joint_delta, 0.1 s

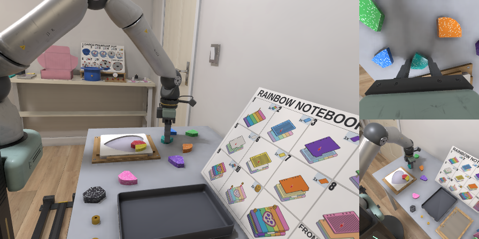R joints 100 42 25 99 -25 44 -140, 118 -530 21, 0 0 -100, -98 21 0, 46. Torso joints 472. Base. Camera -684 -317 349, 91 -29 -29, -28 -96 8

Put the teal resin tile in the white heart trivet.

R501498501500501502499494 B500500500
